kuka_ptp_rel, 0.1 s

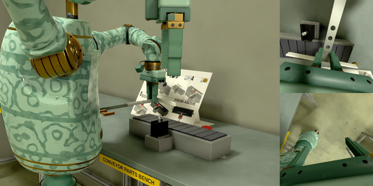R joints 22 130 -11 102 164 -109 37, 322 -498 390, 0 0 -100, 0 -100 0, 110. L joints 118 60 -113 137 -115 97 81, 334 239 182, 0 2 -100, -59 81 1, 21. Torso joints 356. Base. Camera 260 -1065 442, 2 98 -18, 100 -2 2

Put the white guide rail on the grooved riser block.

R: PTP_REL {A1 0.09, A2 0.08, A3 -0.01, A4 0.12, A5 0.04, A6 0.02, A7 0.06}
L: PTP_REL {A1 -1.65, A2 -1.32, A3 0.40, A4 -0.03, A5 -0.73, A6 -1.10, A7 3.21}
L: GRIP(0.0)
